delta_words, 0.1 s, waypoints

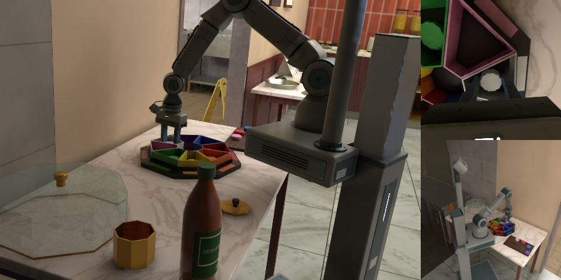R -106 504 1468, 0 100 -1, -82 1 57, 46. Base. Camera 541, 3 31 95, 100 -8 0

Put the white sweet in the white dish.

R down 7 tipaway 0 close 1 B500500500
